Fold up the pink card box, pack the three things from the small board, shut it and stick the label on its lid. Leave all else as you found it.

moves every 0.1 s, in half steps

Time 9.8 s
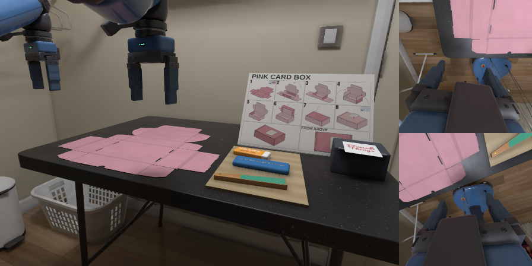C515 R475516376500600500584500446094e477475298 L384513424500600500584500446094e387478347

R500500500500500500460 L500500500500500500460
R511502485500500500460 L511502490500500500460
R527504464500500500460 L529506471500500500460
R545508441 L547510451
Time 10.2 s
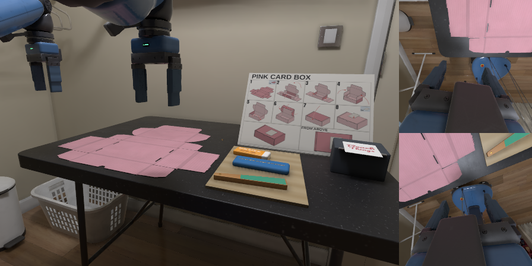C515 R478517371500600500584500446078e478476295 L388515420500600500584500446080e388479344

R558510426500500500460 L561512438500500500460
R564512417500500500460 L567514431500500500460
R564512417500500500460 L567516431500500500460
R563514419498500499460 L568516432500500500460
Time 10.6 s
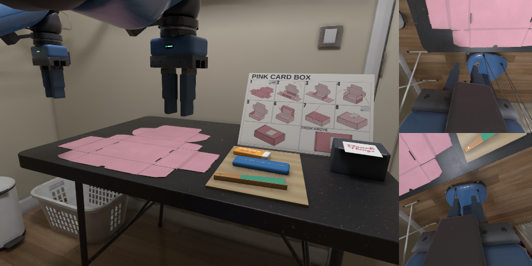C515 R493519353499600501584501446021e481481279 L403518405499600500584501446022e389482331

R563514421498500499472 L568516434498500499471
R563512419 L566518433
R564512417 L567518431
R564512417 L568516432
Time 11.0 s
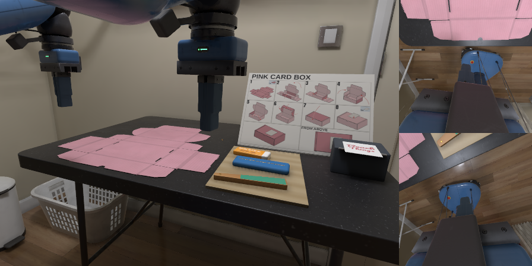C515 R507522335499600500584501446000e479482264 L417522390499600500584501446000e388482320

R564512417 L568516432
R557512427 L561514438
R549510441 L548512452
R533506462 L531508470
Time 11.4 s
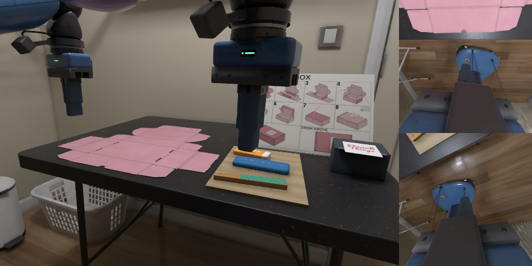C515 R518524320499600500584501446000e475482256 L429524377499600500584501446000e384482314

R513502486 L514504489
R503500499
hold
hold
